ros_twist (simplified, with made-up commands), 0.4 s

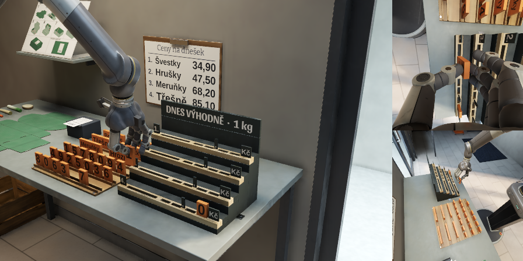R 508 -281 1045, 14 25 -96, 96 20 19, 8, tips 0 -1 170, 30 37 178, 0 30 179, -30 37 178. Camera -56 -1275 1517, 61 71 -34, 76 -65 0

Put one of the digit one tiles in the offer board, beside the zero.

twist: {linear: {x: 0.076, y: -0.214, z: -0.023}, angular: {x: 0.00, y: -0.02, z: 0.00}}
gripper: {position: 0.000}
thumb: {thumb_x: 0.000, thumb_y: 0.000, thumb_z: 0.000}
index: {index_x: 0.000, index_y: 0.000, index_z: 0.000}
middle: {middle_x: 0.000, middle_y: 0.000, middle_z: 0.000}
ring: {ring_x: 0.000, ring_y: 0.000, ring_z: 0.000}
